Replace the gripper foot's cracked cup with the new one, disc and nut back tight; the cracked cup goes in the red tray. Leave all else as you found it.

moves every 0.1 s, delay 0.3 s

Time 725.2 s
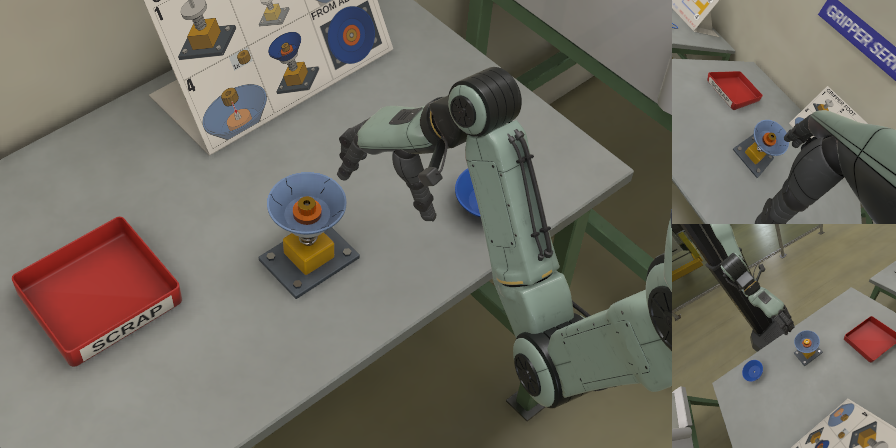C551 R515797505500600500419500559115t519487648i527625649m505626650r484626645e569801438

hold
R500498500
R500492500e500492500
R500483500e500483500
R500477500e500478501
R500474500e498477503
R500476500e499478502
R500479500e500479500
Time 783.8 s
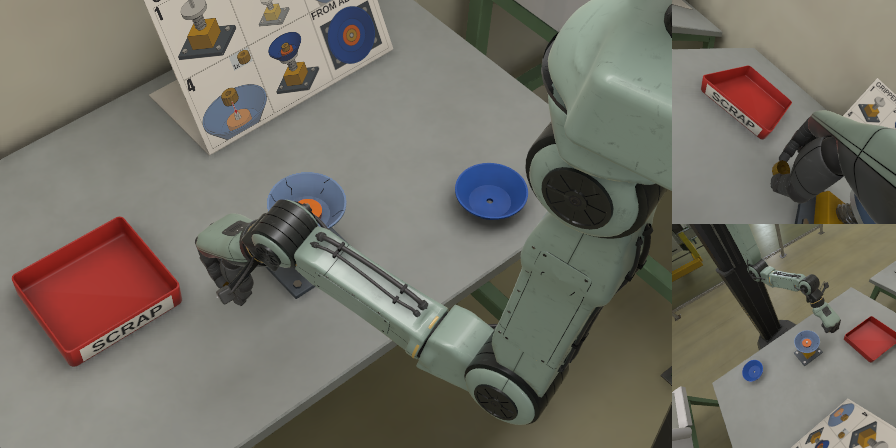C551 R458841493501600500433500575009t519537649i521577650m508553576r486551567e552786424

R501509501t500499500i500501500
R501504500
R500502500t500499500
Ri500501500
Rt500496500i499504500
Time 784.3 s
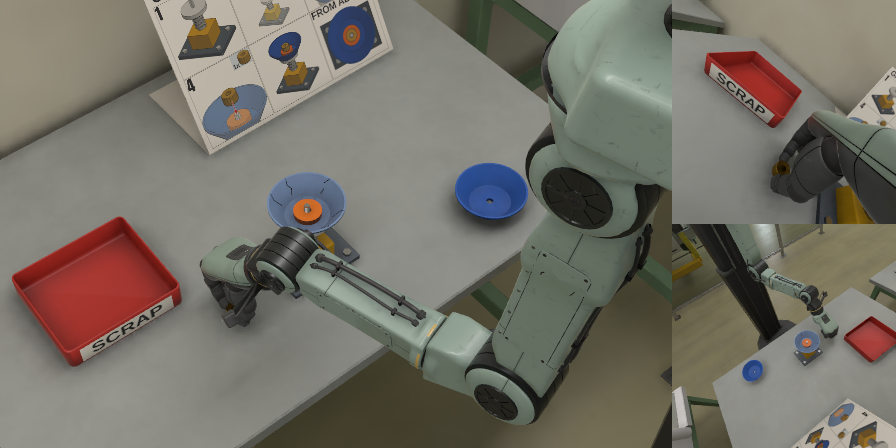C551 R458853493500600500433500574011t519535649i521579650m508554576r486551567e552786424

Rt501491499i499508499m500499506r500498505
Rt501490499i499509499m500499507r501497507
Rt501491499i499508499m500501508r501497508
R501497500t500494500i499503501m500500507r500499507
R500491500t500499501i500499501m499500507r500500506
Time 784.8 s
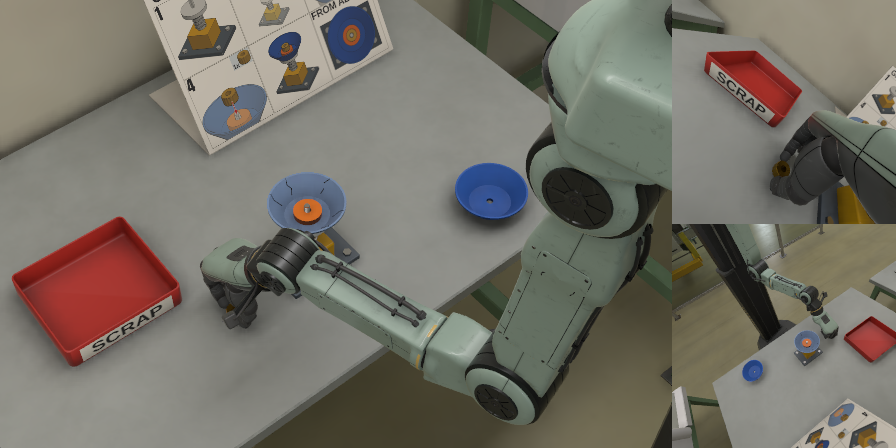C551 R458853493500600500433500574017t519531649i520583650m508553577r486551568e552786424

R500482500t500505500i501498500r500501503
R500469500t500501500i500499500m500500502
R500458500t500502500i500497500
R500451501t500507499i500492499m500500498r500500498
R502449503t500499500i500499500m500500501r500500501
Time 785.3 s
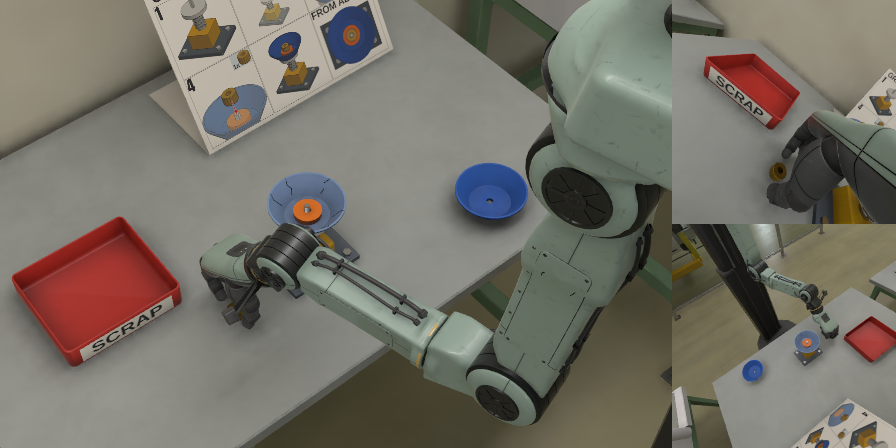C551 R458849493500600500433500574027t520524649i520588650m508552589r487548579e552786424

R508450510t500499500i500501500m500500501r500500501
R516456518t500495501i500505501
R525467527
R532479535t500498500
R535490538
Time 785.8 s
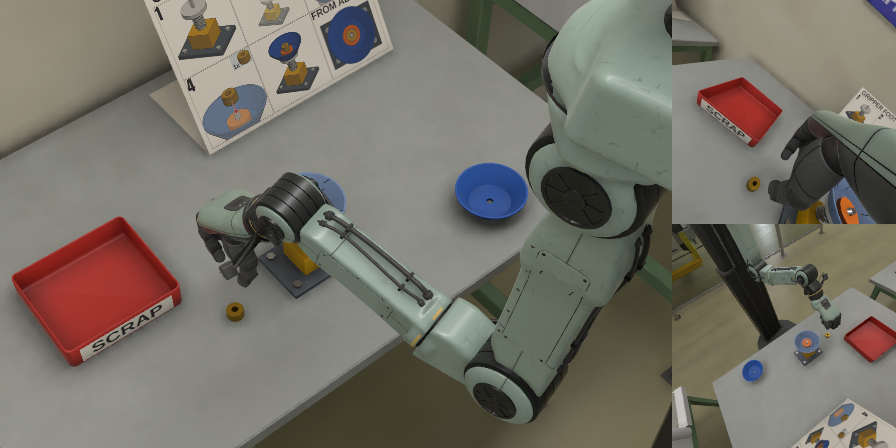C551 R460823494500600501433499575023t520526648i520586650m508552590r487549580e551786425

R535498538
R533500535
R527502528
R516506517
R506507507
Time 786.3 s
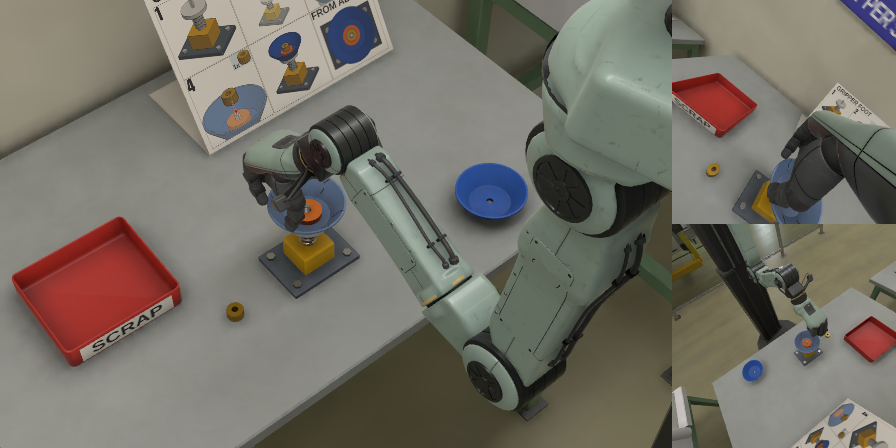C551 R478813512500600500433500574027t519524649i520588650m508552590r487549580e551786429

R501504502
R500502501
hold
R501500500
hold
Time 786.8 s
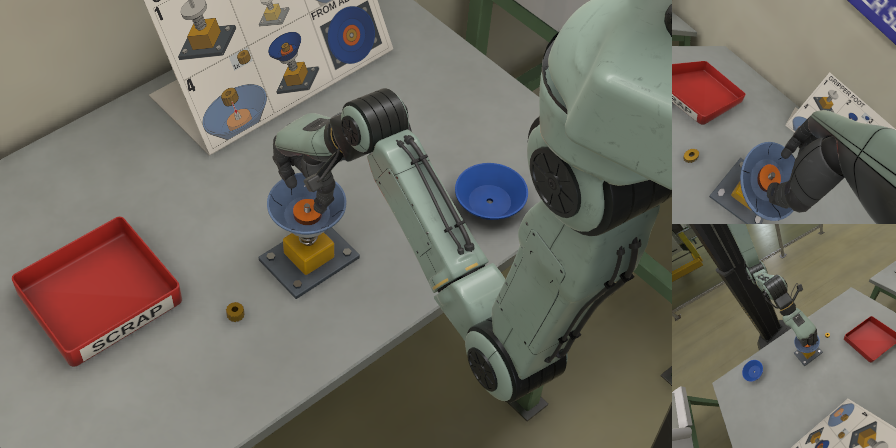C551 R486815520500600500433500574027t519524649i520588650m508552590r487549580e552785431

hold
R500506500
R500512500
R501516500
R501517500
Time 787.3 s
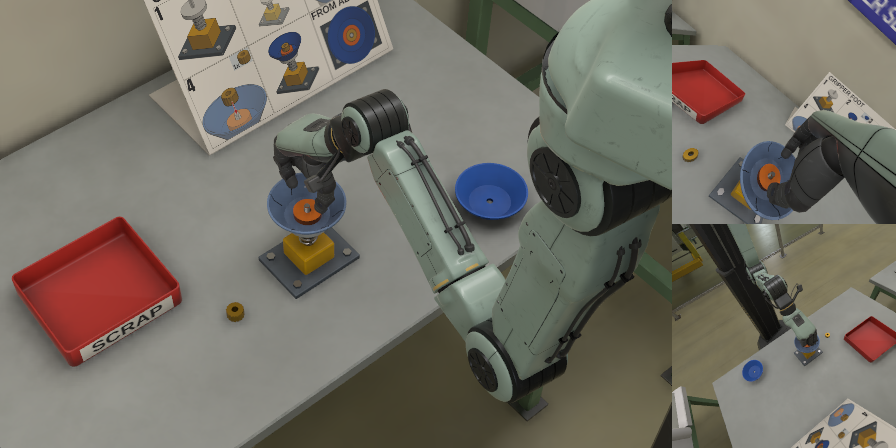C551 R486815520500600500433500574027t519524649i520588650m508552590r487549580e552786431

R501514499
R500510499
R500506500
hold
Rt500497501i499501500
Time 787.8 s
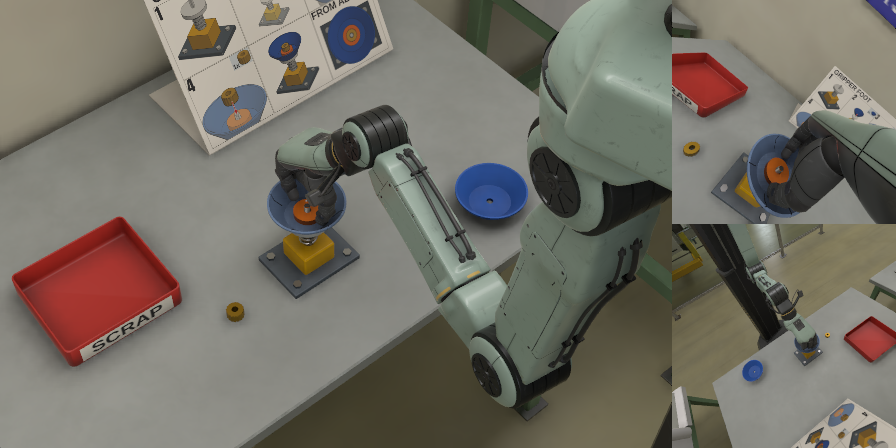C551 R487823520500600500433500574027t519524648i520588650m508552590r487549580e553786429

Rt500500501i499498500
Rt500504501i500494500
Rt500499500
Ri500496500
Rt500505499i500495499m500500499r500500499
Rt501510498i501492498m500500497r500500497
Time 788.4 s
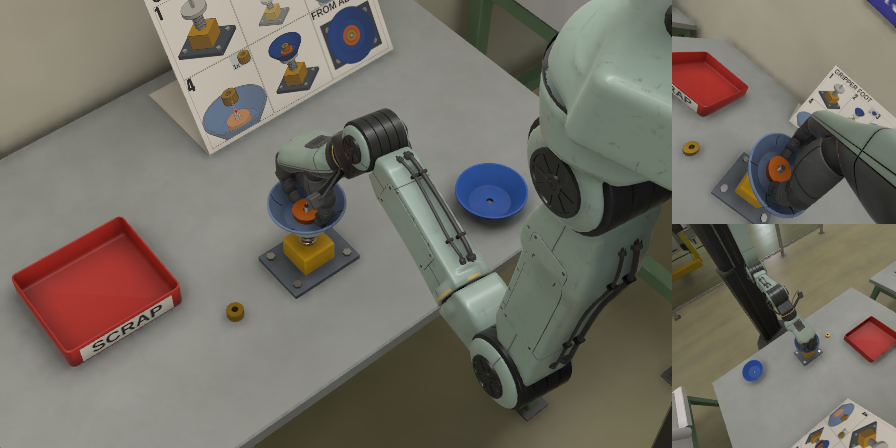C551 R486824520500600501433499574024t519526649i520587650m508552590r487549580e553786429

Rt501513498i501489498m500499496r500500496
R500501499m500500496
R500500499m500500496r500500497
R500499499t501509498m500500496r500500497
R500498500m500500496r500500497
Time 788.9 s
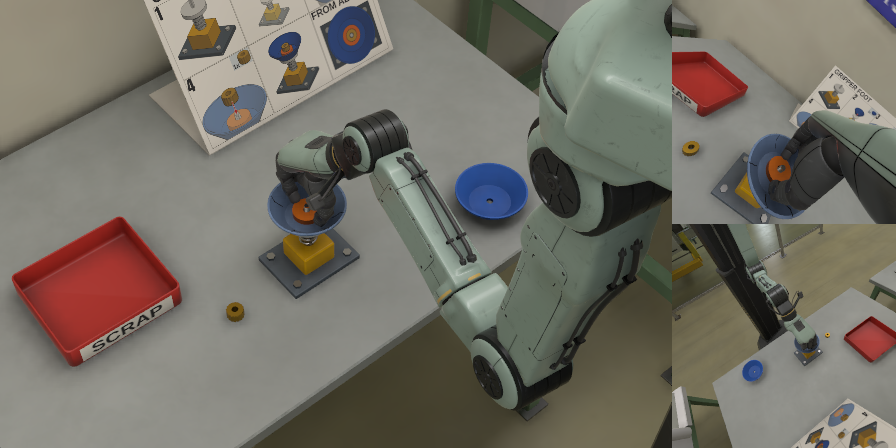C551 R486824520500600501433499574021t519528648i519585650m508552586r487549577e553786428

R500496500i502488497m500500496r500501497
R500495500t501510498m500500496r500501497
R500497500
Ri501490498m500501497r500501497
hold
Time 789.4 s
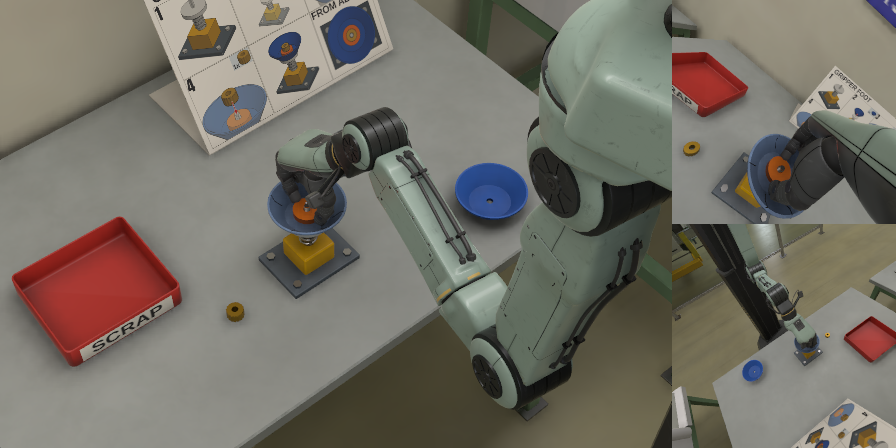C551 R487823520500600500433500574022t519527648i520584650m508552580r487549572e553786429

hold
R500495500m500501499r500501498
R500491500
R500489500
R501487500
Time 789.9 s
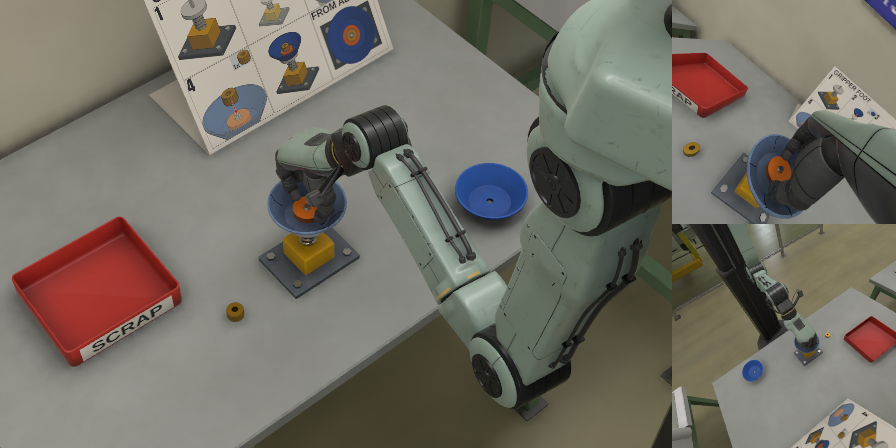C551 R487822520500600500433500574022t519527648i520584650m508553576r487551568e553786429

R503483500
R507482499499500500500
R522488499
R538495498
R548500497
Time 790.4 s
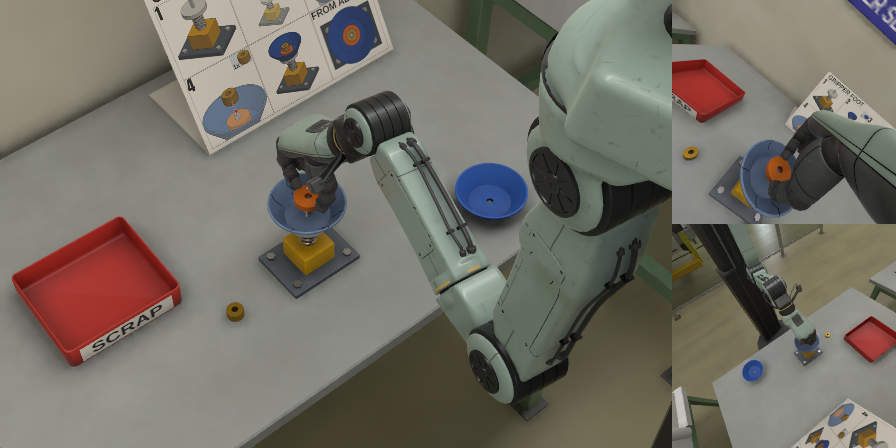C551 R487815520500600500433500575022t519527648i520584650m508554576r487552567e552786430

R549501496
R548508496
R544516497
R536528498
R526539499
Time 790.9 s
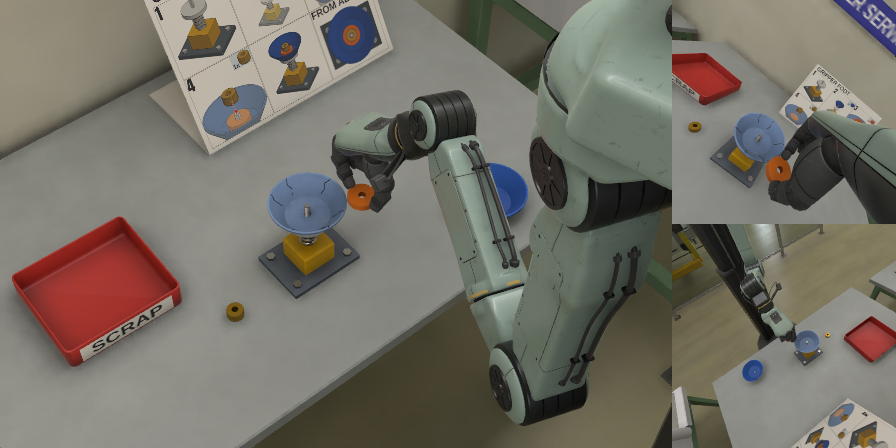C551 R510813517499600500433499574022t519527648i520584650m508554576r487552567e558786423

R515545500
R505548499
R501547500
R500543500
R500532500
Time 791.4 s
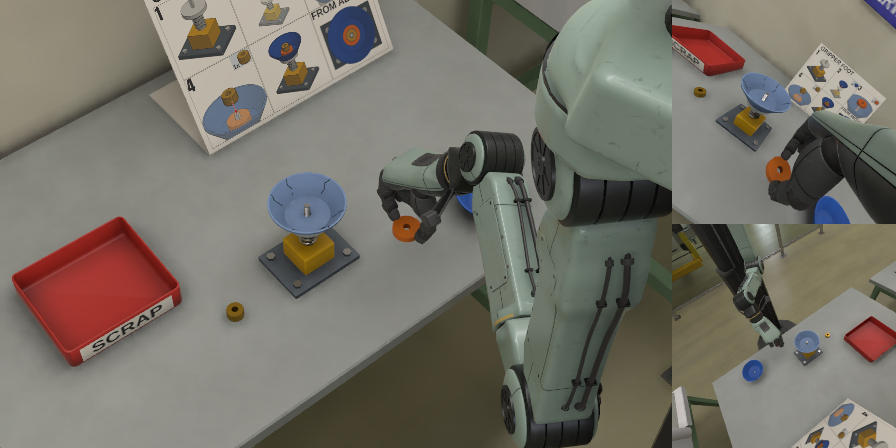C551 R525832516499600499433500574022t519527648i520584650m508554576r487552567e560786413

R500523499t502508499i501493499
R500515499t500503500i500498500
R499510500t500499500i500501500
R499506500
R500503500t500499500
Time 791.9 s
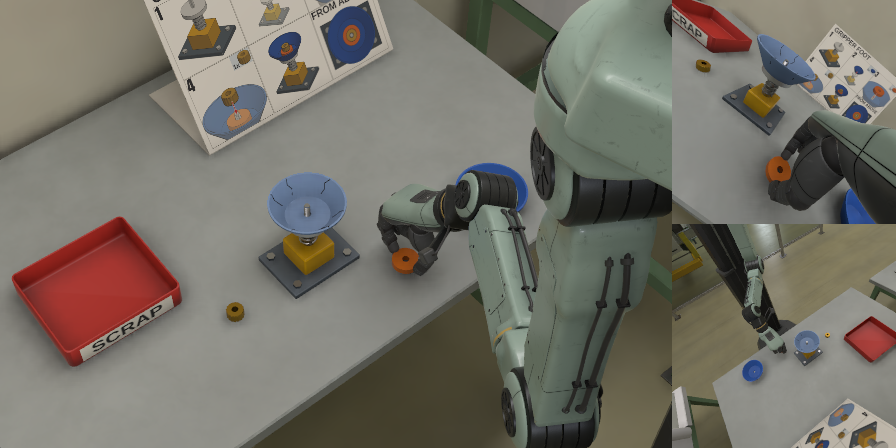C551 R525851516500600499433501574023t519527648i520584650m508554576r487552567e560786412

Rt500499500i500501500
Rt500497500i500503500
Rt500495500i500505500
Rt500497500
R500499500t501500500i500501500m500499506r500498505
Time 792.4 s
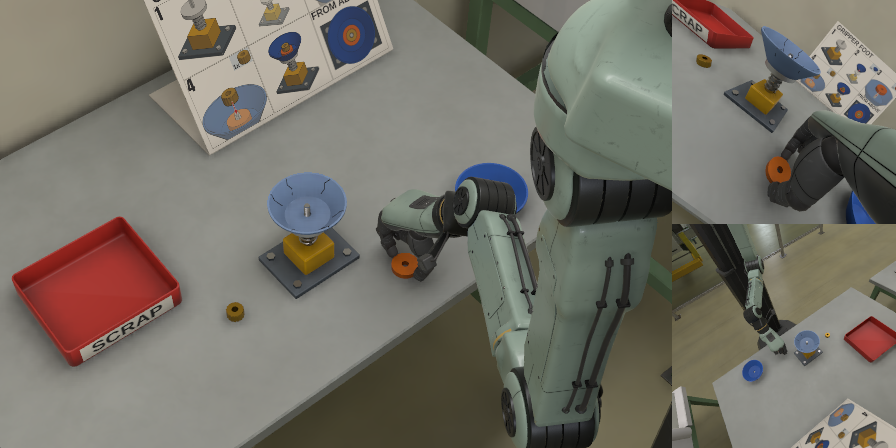C551 R525853516500600500433500574026t519525649i520586650m508554576r487552567e560786412

R500494500t500498500i500503500m500498509r500497507
R500486500t500497500i500503500m500498509r500497508
R500474500m500500507r500499507
R500463500m500500505r500500505
R498455500r500500503
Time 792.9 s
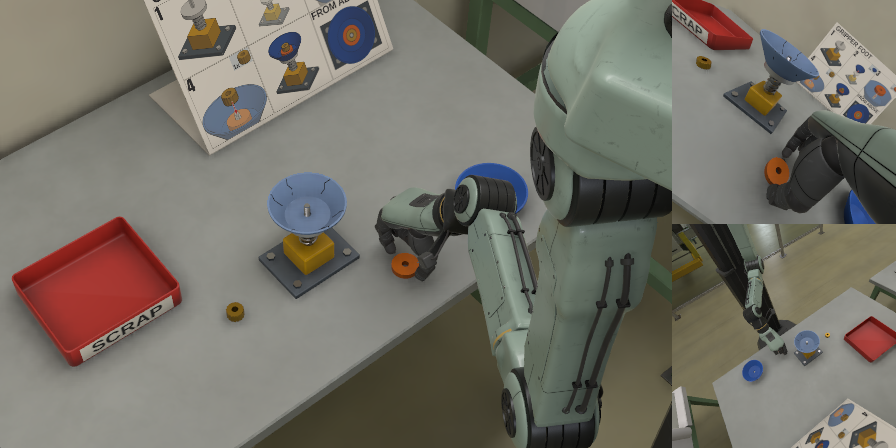C551 R525851516500600500433500575031t519521649i520592650m508552583r487549573e560786412

R495451500r500500502
R487451501
R479454502t501498500i500502500
R468462502t501495500i500505500
R459472502t500492500i500508500
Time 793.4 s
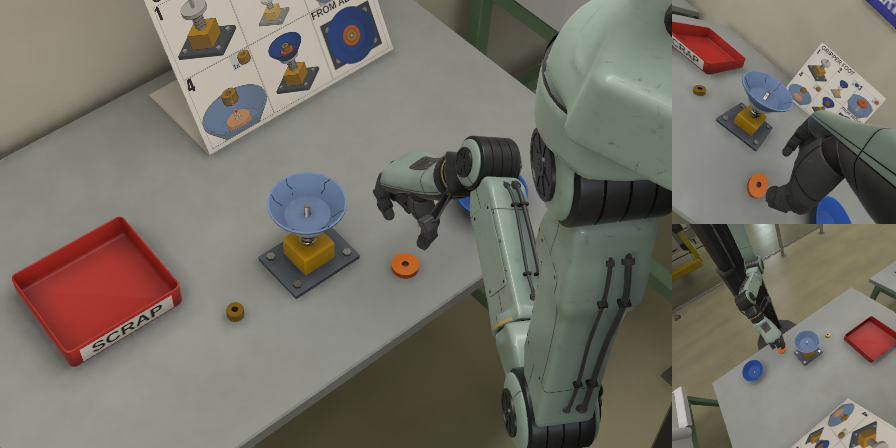C551 R523828516500600500433500575034t519519649i519593650m508552589r487548579e560786412

R452483503t500490500i500510500
R450491502t500489500i500511500
R452497502t500489500i500511500
R458500502t500491500i500508500
R470501501
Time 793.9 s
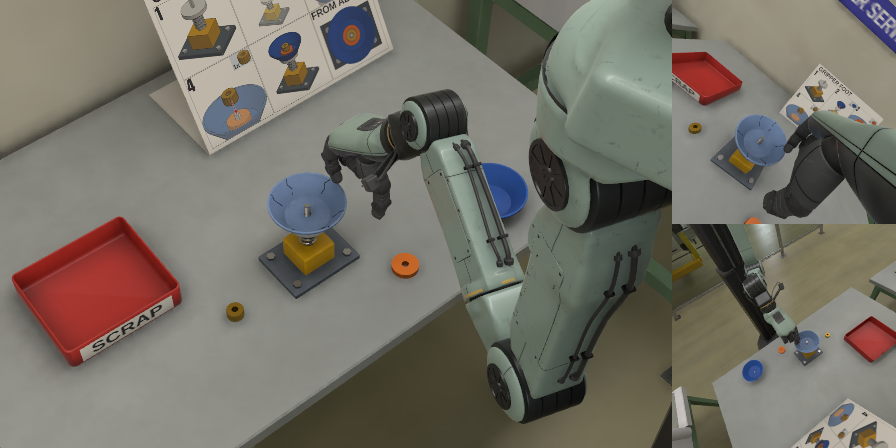C551 R502812518501600500433501575049t519509649i519603650m508552589r487548580e557786424

R483501500
R493501500
hold
R500500500
hold
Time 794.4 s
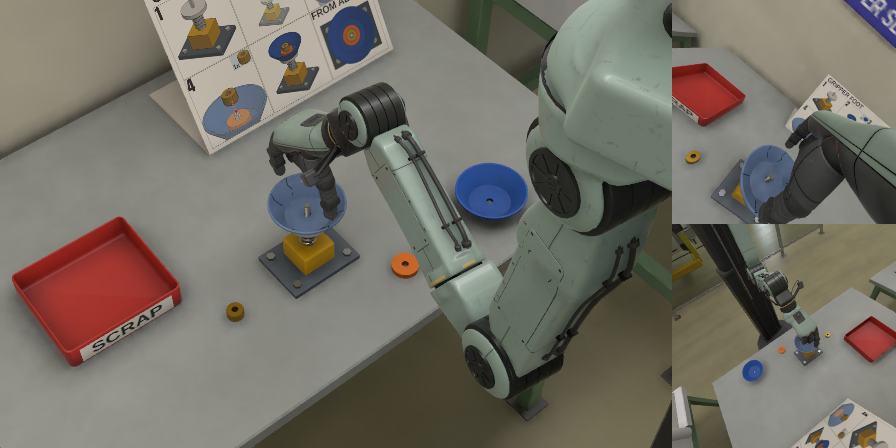C551 R485812519501600499433501575065t519499649i519613650m508552589r487548580e551785432

Ri500501500
Rt500495500i501508498m499502506r500500501
Rt499481496i503522491m498516528r499501515
Rt499469488i506532483m497556545r497529547
Rt502466479i506530481m498586533r495582550
Rt500476482i505519486m499585507r498601524
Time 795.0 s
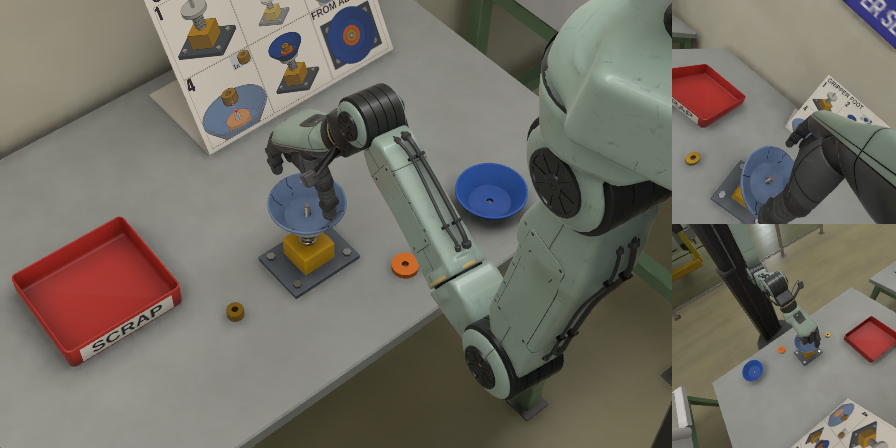C551 R485812519500600500433500575071t519495649i520618649m508553593r487548581e551785432

Rt499487488i502510491
Rt499490491m500520492r502528490
Rt500497496r501511493
hold
R500501500t500501500i500499502m500499502r500501501
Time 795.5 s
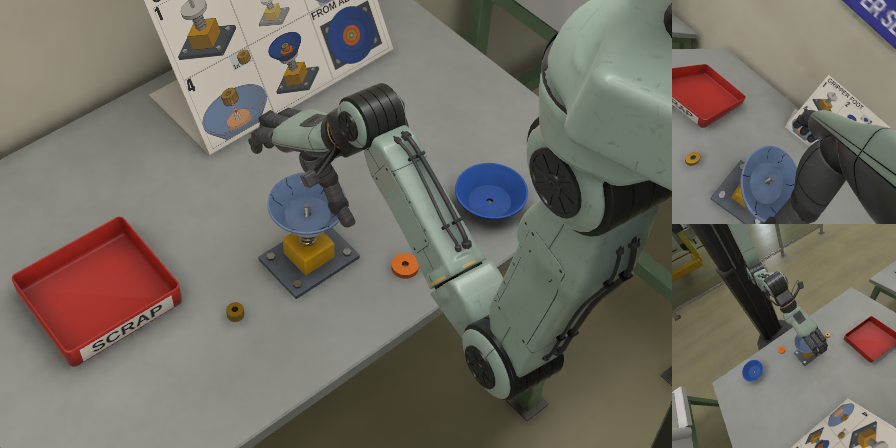C551 R485812519500600500433500574115t519457628i527654627m505653629r483649627e551785432

R500506500t500506504i500495506m500495506r500494506
R501512500t500508508i500492508m500491508r500490509
R501519500t500511510i500489509m500489509r500489509
R500523500t500511509i500489509m500489509r500489509
R500521500t500511507i500489509m500489509r500489508
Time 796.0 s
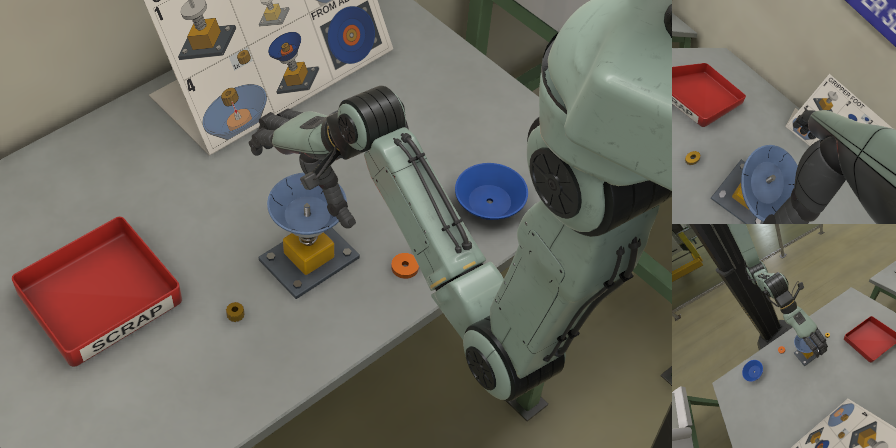C551 R485814519500600500433500574115t519459628i527652630m505652631r484651627e551785431

R500515500i500489508m500489508r500489508
R500508499t500505502i500489507m500489506r500489507
Rt500503502i500489507m500489506r500489505
Rt500503502i500489505m500489504r500489503
Rt500505503i500489503m500489502r500489501
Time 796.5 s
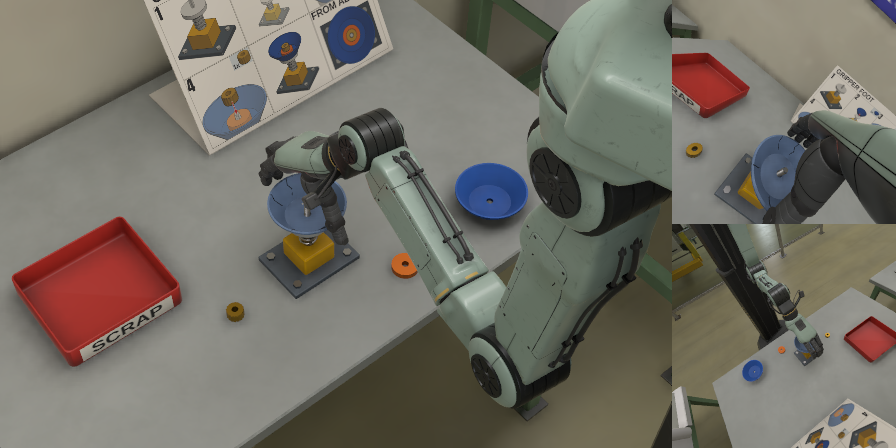C551 R485824519500600499433501574115t519475641i527635644m505635645r484634641e553786429

Rt500508504i501500500m500489500r500490501
Rt500510505i500504499m500489500r500491500
Rt500511504m500490500r500490500
Rt500500499m500495500r500495500
Rt500502501i500498501m500499500r500503500
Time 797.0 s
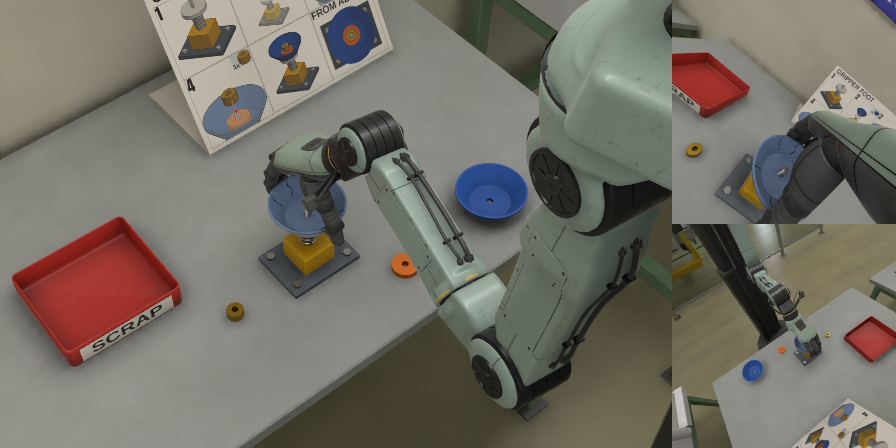C551 R485824519500600500433500574115t519483646i527625649m505617650r484616645e553786429

Rt500505501i500496501m500499500r500505500
Rt500511503i500494502m500498500r500504500
Rt500514503r500501500
Rt500514504i500497501r500499500
Ri500495501m500497500
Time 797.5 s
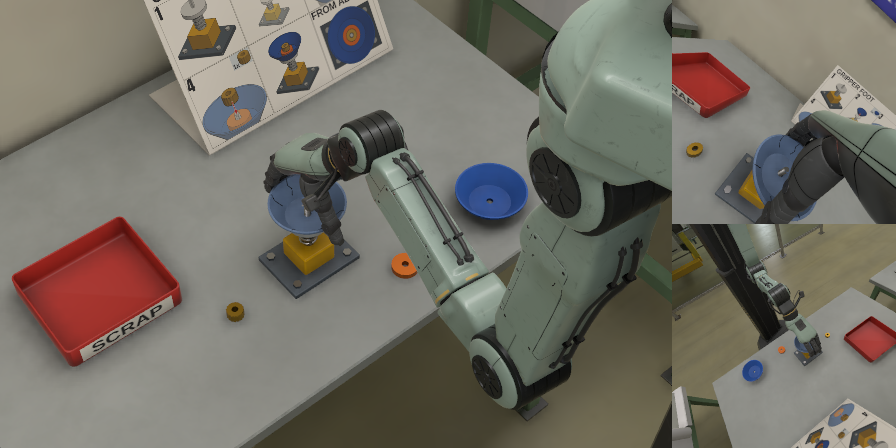C551 R485824519500600499433500575115t519483646i527626648m505612650r484615645e553786429

hold
Rt500510503m500496500
R499500501
R499497501
R500492501t500509503i500493503m500493500r500498500
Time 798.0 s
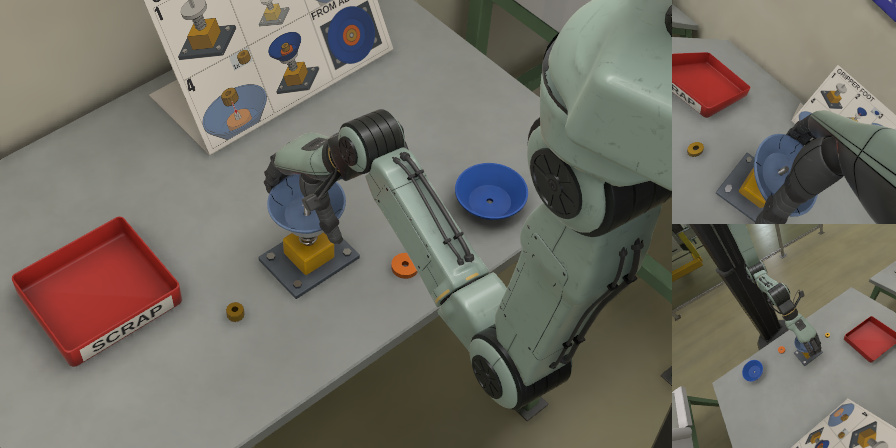C551 R486824519500600499433501574110t519489647i527625649m505612650r484614645e553786429

R500487501t500507502m500493500
R500485500
R500486500t499510502m500497500r500498500
R499485500
R494483498500497500500r500498500
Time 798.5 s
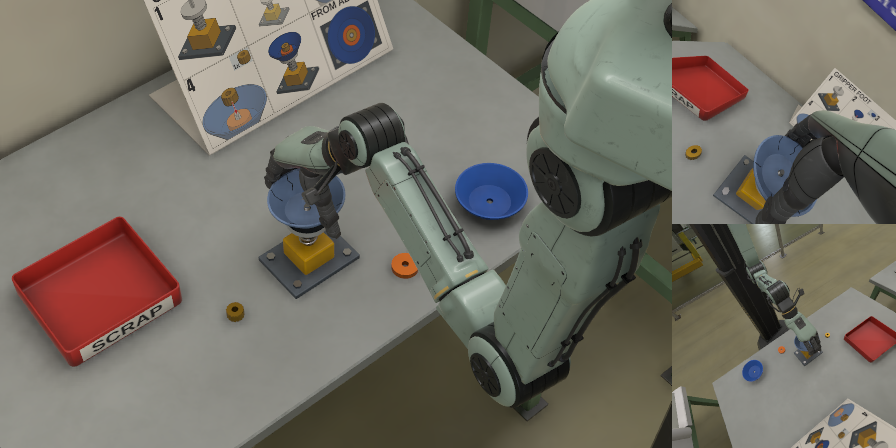C551 R485820519500600500433500574106t519490648i528624650m505608650r484613645e553786429

R485482496500494500500
R470489492500491500500
R457497488500490500500
R450500486500490500500t501506502i499496501m500497500
R449500486500489500500
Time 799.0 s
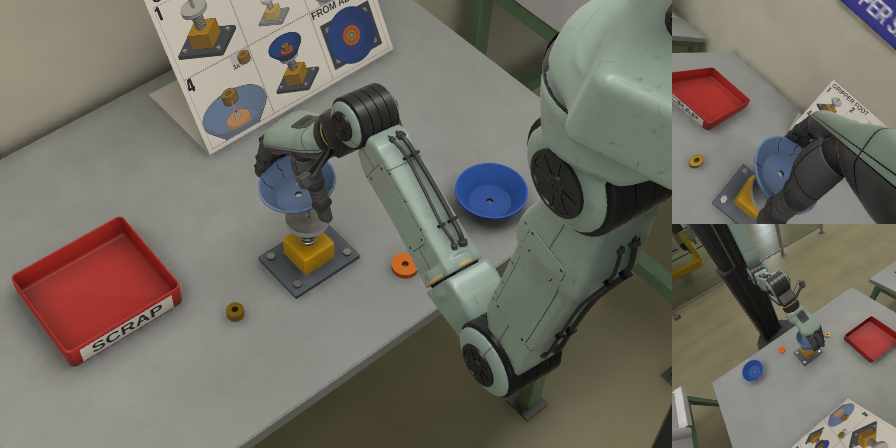C551 R480812518500600500429500570102t518494649i528622650m505607650r484610645e550785433

R450500486500489500500
R451499486500489501500i499497501m501499500
R450499486500489501500
R450500486500490501500
R450500486499490501500t500508502i500496501m500498500r500498500
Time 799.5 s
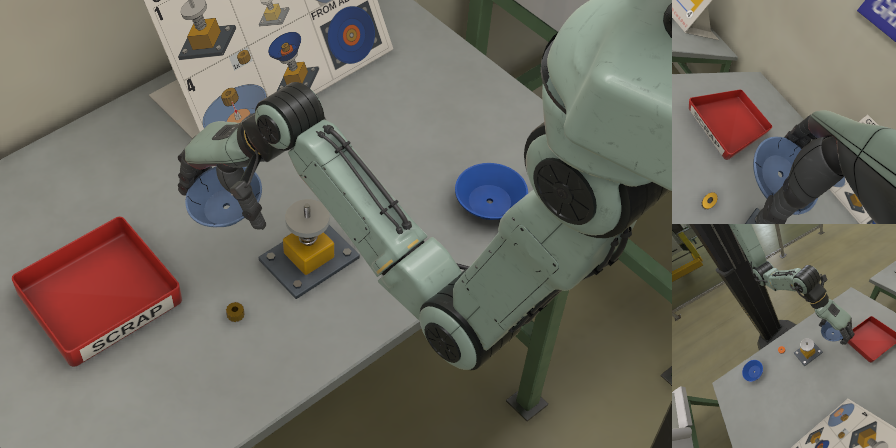C551 R453812512501600500416501554102t519492649i527621650m505606650r484610645e539782440

R450500486500489501500
R451504486500488501500
R453510487500488501500
R460519489500488502500
R468527491500487502500
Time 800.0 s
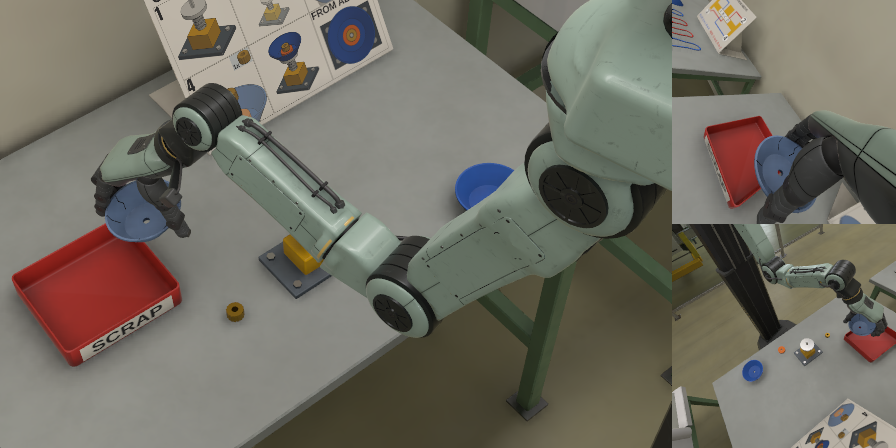C551 R425812505501600500406501535100t519494649i527621650m505607650r484609645e522775448

R478534494500488501500
R486537497500490501500
R494532498500492502500
R499521500500495502500
R501510501t500505501m500496500
